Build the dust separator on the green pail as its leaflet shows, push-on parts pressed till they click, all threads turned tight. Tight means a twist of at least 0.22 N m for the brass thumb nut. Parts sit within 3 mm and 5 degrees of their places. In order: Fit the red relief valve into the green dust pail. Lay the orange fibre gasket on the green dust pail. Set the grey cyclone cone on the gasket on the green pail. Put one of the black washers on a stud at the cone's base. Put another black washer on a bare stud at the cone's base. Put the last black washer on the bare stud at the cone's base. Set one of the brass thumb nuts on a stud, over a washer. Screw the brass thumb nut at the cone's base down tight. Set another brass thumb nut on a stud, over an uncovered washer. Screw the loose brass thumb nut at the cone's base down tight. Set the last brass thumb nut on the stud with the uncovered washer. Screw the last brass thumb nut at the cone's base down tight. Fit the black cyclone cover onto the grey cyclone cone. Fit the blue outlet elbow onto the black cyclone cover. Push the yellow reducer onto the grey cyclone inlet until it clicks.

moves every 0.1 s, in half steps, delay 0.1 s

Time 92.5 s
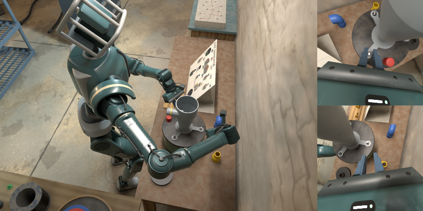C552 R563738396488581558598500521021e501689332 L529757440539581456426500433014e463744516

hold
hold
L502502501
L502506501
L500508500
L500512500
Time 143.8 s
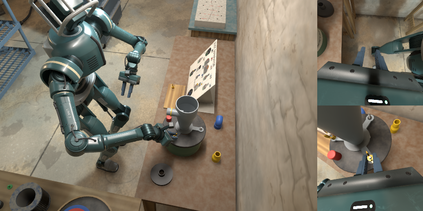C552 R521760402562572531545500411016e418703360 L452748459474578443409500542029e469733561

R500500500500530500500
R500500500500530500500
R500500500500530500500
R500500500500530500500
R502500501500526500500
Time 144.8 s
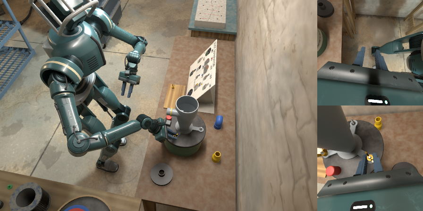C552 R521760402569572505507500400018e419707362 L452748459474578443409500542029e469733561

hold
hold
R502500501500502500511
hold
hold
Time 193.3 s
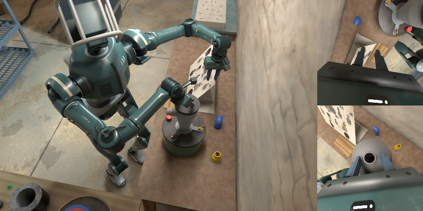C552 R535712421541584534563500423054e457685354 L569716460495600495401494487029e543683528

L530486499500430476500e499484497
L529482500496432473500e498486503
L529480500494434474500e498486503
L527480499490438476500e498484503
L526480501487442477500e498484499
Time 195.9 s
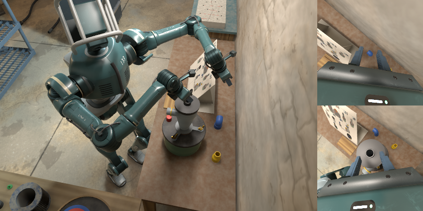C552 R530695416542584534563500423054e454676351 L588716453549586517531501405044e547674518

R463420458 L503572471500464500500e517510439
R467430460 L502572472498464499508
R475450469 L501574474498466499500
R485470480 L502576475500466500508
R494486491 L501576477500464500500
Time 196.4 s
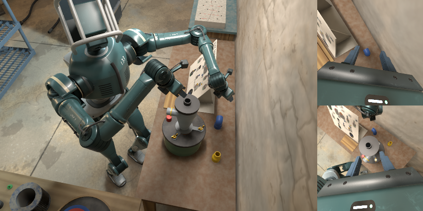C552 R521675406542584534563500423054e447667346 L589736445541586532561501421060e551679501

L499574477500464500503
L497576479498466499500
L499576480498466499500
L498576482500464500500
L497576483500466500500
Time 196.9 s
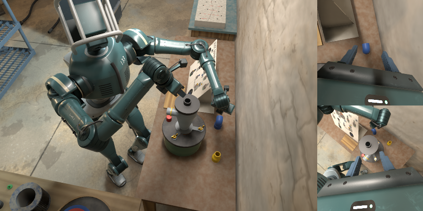C552 R520674404542584534563500423054e447666346 L588757440528585544584500446071e551689485

L496572485500468500500
L496564485498472499500
L497546491499480497500
L499528494500488500500
L499512497500494500500
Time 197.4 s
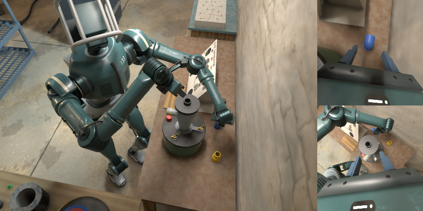C552 R520674404542584534563500423054e447666346 L587774436515585550596500471071e547700471

hold
hold
hold
L501510503
L503524507
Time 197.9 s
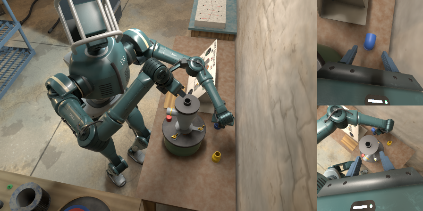C552 R520674405542584534563500423054e447666346 L587776436514585551596500474071e547701470

L504544512500502500500
L503554517
L502556518500502500500
L503548517
L504540512
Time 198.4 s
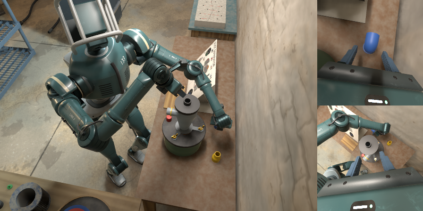C552 R520674405542584534563500423054e447666346 L588789440514585551596500472071e545707469

L504532512
L504528512
L502526511
L503520507
L502512504
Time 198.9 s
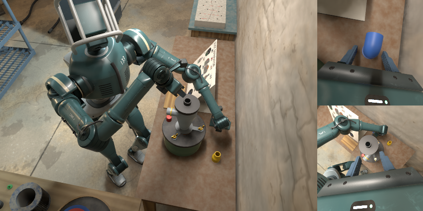C552 R520674405542584534563500423054e447666346 L589797443514585551596500472071e543712468

L501506503
hold
hold
L500500500500500500460
L500500500500500500460
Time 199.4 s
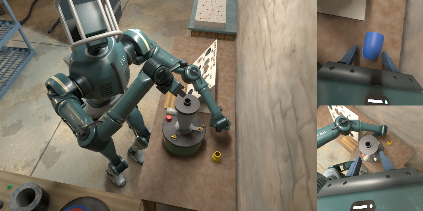C552 R520674404542584534563500423054e447666346 L589798443515585551596500472071e542713468

L500500500500500500460
L500500500500500500460
L500500500500500500460
L500500500500500500490
L500500500500500500490
L500500500500500500490
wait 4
L500492500
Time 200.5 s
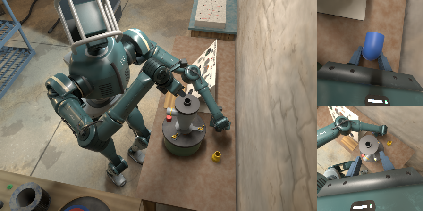C552 R520674404542584534563500423054e447666346 L589798443515585551596500472045e542713468

L500480500
L503462499500504500500
L506448499500510500500
L508440498500518500500
L509440497500526500500
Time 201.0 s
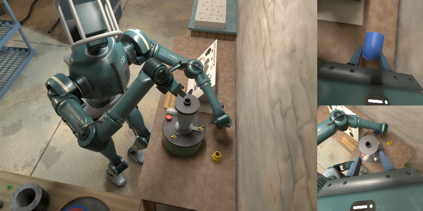C552 R520674404542584534563500423054e447666346 L590789443517585550594500467045e545708472

L509442497500532500500
L507446497500534500500
L507448497502536501500e512458535
L507448497502536501500
L507446497500536500500
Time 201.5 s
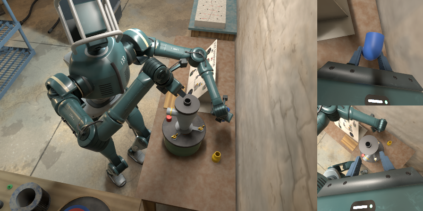C552 R520674405542584534563500423054e447666346 L592774442532585542580500439045e550697483

L507448497500536500500
L507448497500534500500
L504448498501534498500
L502448497501536498500
L502448497500536500500
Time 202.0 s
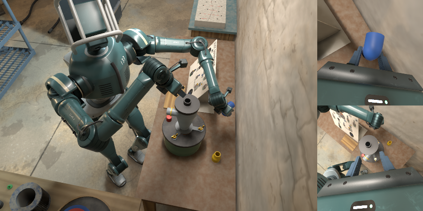C552 R520674404542584534563500423054e447666346 L593759441544585529555500417045e552689493

L501448498500536500500
L499448497500536500500
L498448499500536500500
L497448498500536500500
L496448499500536500500
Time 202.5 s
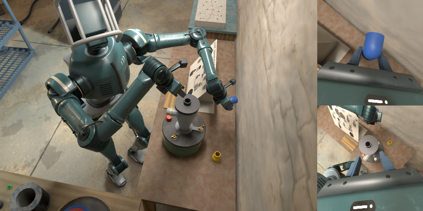C552 R520674404542584534563500423054e447666346 L594745441551585512524500403045e551682505

L496448499500536500500e490478537
L494448498500536500500
L491448499500536500500
L490450500500536500500
L490450500500536500500
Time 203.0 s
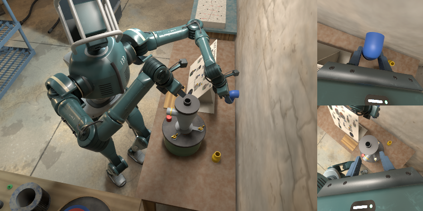C552 R520674404542584534563500423054e447666346 L592731440552585494490500401045e548678516

L489450502501536498500
L486450503501536498500
L484450501500534500500
L482450502502536501500
L481452504502536501500
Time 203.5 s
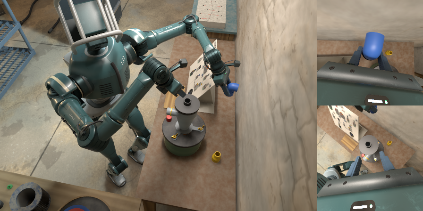C552 R520674405542584534563500423054e447666346 L588717441548585477457500410045e544676525

L478452504500536500500
L476454503500536500500
L473454504500536500500
L472456505500536500500
L471458504500536500500
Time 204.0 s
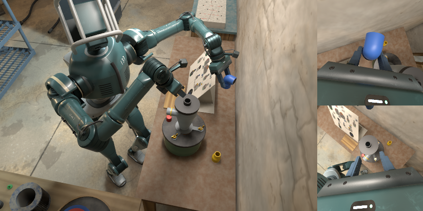C552 R520674404542584534563500423054e447666346 L582704442537585463429500429045e540675532

L466458504500536500500
L463460504500536500500
L461464505503536499500
L457466502503536499500
L454472500500536500500
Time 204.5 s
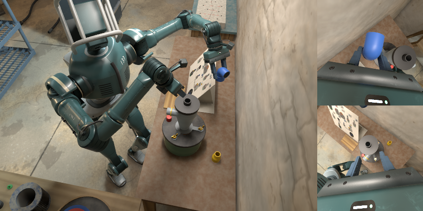C552 R520674405542584534563500423054e447666346 L572694443523585453410500457045e538675535

L451476501500536500500
L450480499500536500500
L446488494500536500500
L446496490502536501500e498490499
L447502486502536501500
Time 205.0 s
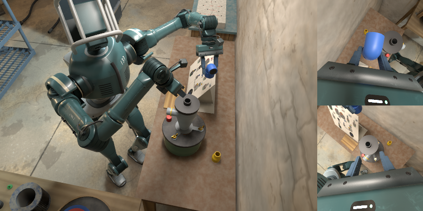C552 R520674404542584534563500423054e447666346 L558688442506585448401501489045e537675536

L448508481500536500500
L447518478500534500500
L448528469499528502500
L449536461499522502500
L452544453500514500500
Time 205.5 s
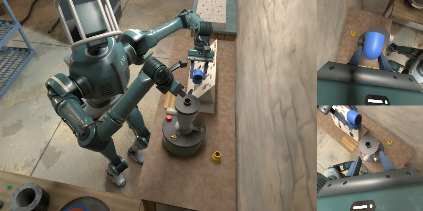C552 R520674405542584534563500423054e447666346 L544693436490585448402500520045e538673534

L458544452500506500500
L471536461
L484524474
L493512488
hold
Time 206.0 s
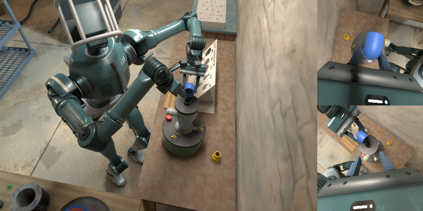C552 R520674404542584534563500423054e447666346 L535702426487585449403500524045e542673528

hold
L499502494
L496504488
L494508477
L493512471500498500500
L494514477
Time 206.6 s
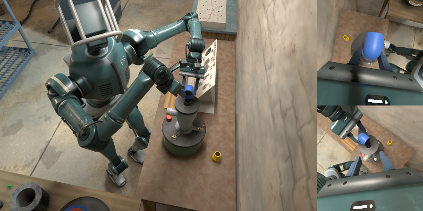C552 R520674405542584534563500423054e447666346 L535703423487585449403500524045e543672525

L497516483
L498518492
L499520497
L500526500
L500530500
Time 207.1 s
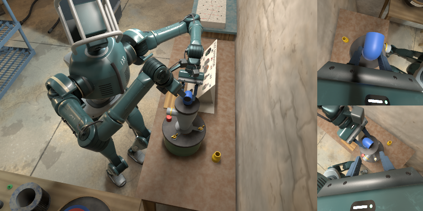C552 R520674404542584534563500423054e447666346 L534708419488585449403500523045e545673522

L500530500
L500530500e499504504
L499540502e499500502
L499548502e502506494
L499548502
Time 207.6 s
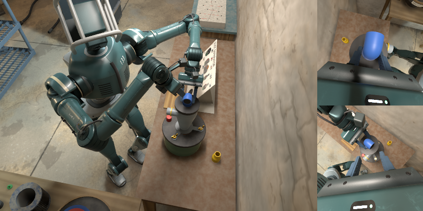C552 R520673405542584534563500423054e447666346 L534712419488583446403501523045e544674523

L499548502
L499548502
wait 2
L499542502
L499536502
L499524502
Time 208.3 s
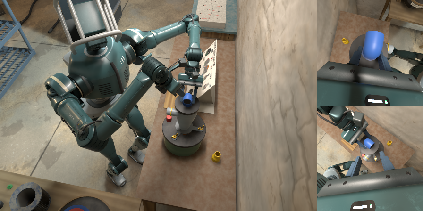C552 R520674405542584534563500423054e447666346 L534712419488582445403501523045e544674524

L499512502
L499502502
L499494502
L499492502
L499490502
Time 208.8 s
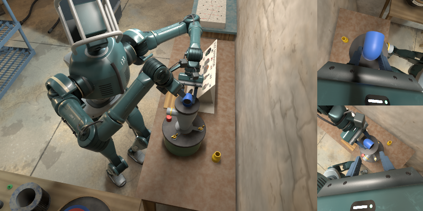C552 R520674404541584534563500423054e447666346 L534712419488584448403500522045e545674523

hold
hold
L499494502
L499498502500500500521
hold
hold
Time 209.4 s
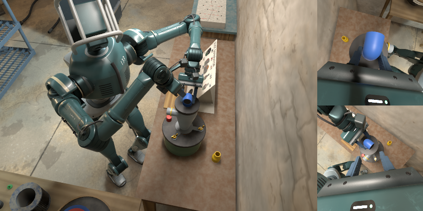C552 R520673405541584534563500423054e447666346 L534712419489585448402501522049e545674522

hold
hold
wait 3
L500502500
hold
L500504500
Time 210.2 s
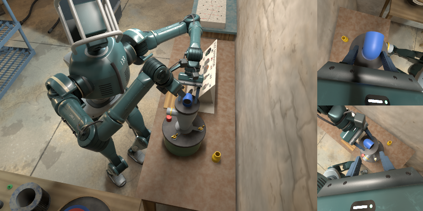C552 R520674404542584534563500423054e447666346 L534712419488585448403500522066e545674522

hold
hold
hold
L501492503
L501482506
L503466509
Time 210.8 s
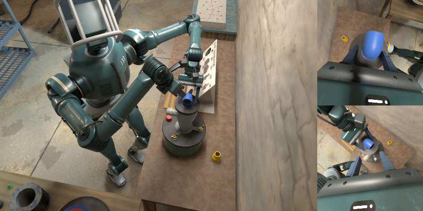C552 R520674404542584534563500423054e447666346 L534712419488585448403500522066e545674523

L504454515
L506448523
L513452531
L528468541499502502500
L541490547497502501500
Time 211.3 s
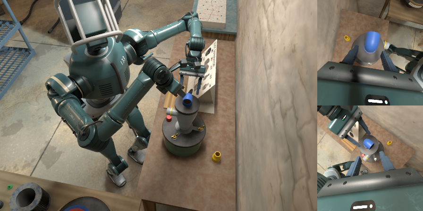C552 R520674404542584534563500423054e447666346 L535700424488585448403500522066e543672526

R500500500 L554516544497502501500
L562534533496502502500
L568550515496502502500
L566560499494502501497
L562566487
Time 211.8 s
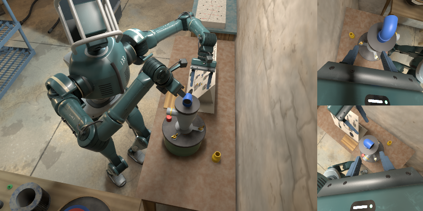C552 R520674405542584534563500423054e447666346 L550705434486583446403499524066e539677534

L558568479496502499500e514504476
L554570471494502501500e519500469
L550570466494500501500e521510466
L545574463496502499500e524516458
L541574458496502499497
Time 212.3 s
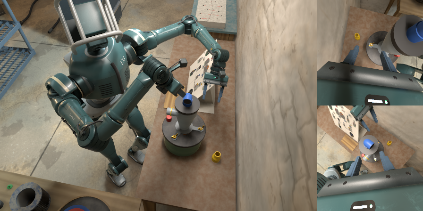C552 R520673404542584534563500423054e447666346 L566723428484580442403499526063e543680528

L538574455494500501500
L533574455494500501500
L529574454494502501500
L525574452
L522574450496502499500
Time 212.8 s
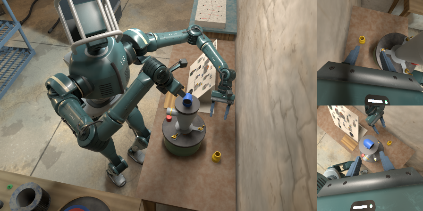C552 R520674404542584534563500423054e447666346 L575744416482577439404500528060e549686514

L521574449494502501500
L516576448
L512576447497500501500
L508570450
L505562457498500499500
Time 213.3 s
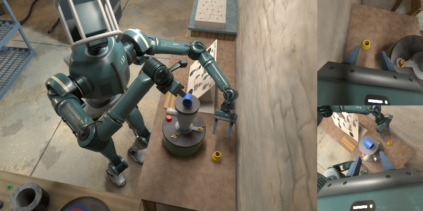C552 R520674404542584534563500423054e447666346 L580765402480575437405499530060e550699496

L503544468
L502528479
L500512490
hold
L500500500
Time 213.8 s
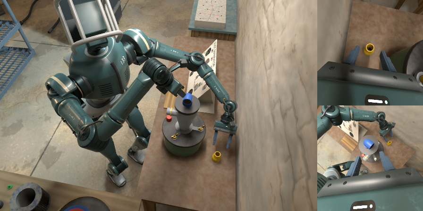C552 R520674404542584534563500423054e447666346 L580776395480575436405500530060e548706485

hold
hold
L498506496
L496516492
L494530484
L492540480
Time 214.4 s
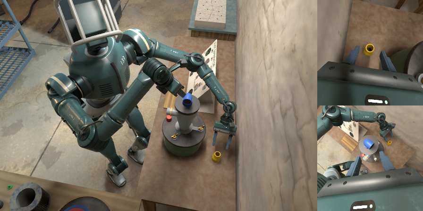C552 R520674404542584534563500423054e447666346 L580777394480575436405500530060e548707484

L491542477
L494542481
L496536488
L497528493
L501518496
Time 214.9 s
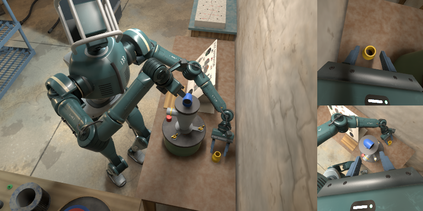C552 R520674404542584534563500423054e447666346 L578788389480575436405500530060e544714475

L499512497
hold
hold
L500500500500500500460
L500500500500500500460
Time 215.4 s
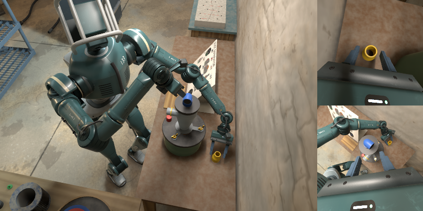C552 R520674404542584534563500423054e447666346 L577791388480575436405500530060e542715472

L500500500500500500460
L500500500500500500460
L502500501500500500460
L500500500500500500467
hold
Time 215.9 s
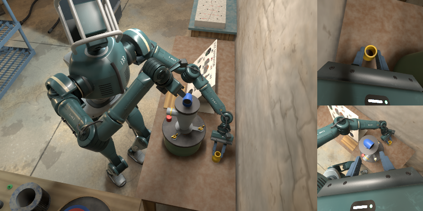C552 R520674404542584534563500423054e447666346 L578791388480575436405500530032e542716472

L500500500
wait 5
L500498500
hold
hold
hold
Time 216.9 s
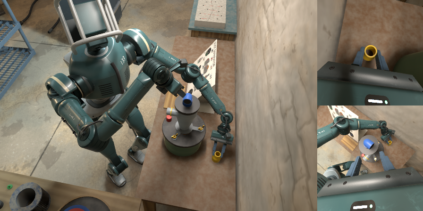C552 R520674404542584534563500423054e447666346 L578790388480575436405500530032e542715472

R500492500 L500492500
R500480500 L501482503
R500462500 L499462512e521468536
R500446500 L497442522
R499440502 L499422530
R500442500 L500412539
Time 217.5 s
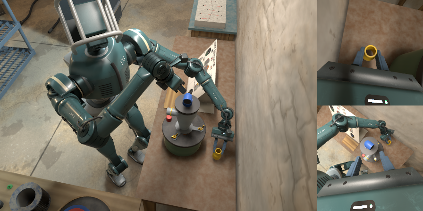C552 R520666404541584534563500423054e447662348 L578783391481575436404500530032e547709480

R500458500 L501408542
R500472500 L501408542
R500486500 L501408542
L502406543
L503406541
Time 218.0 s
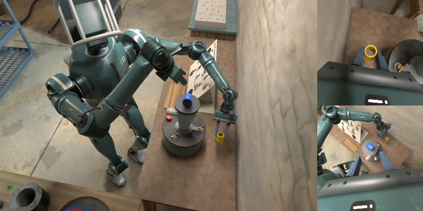C552 R520656404541584534563500423054e448655352 L578758401481575436404500530032e551695498

L503408538e496454545
L504414534
L503422531
L503442524
L501466516
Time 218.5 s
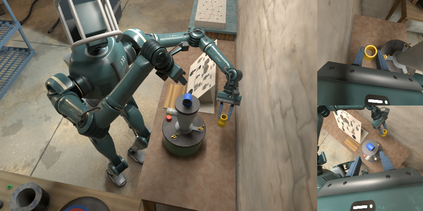C552 R520656404541584534563500423054e448655352 L579734411480575436405500530032e550684510

L501486506
L500494500
hold
L500500500
B499500501
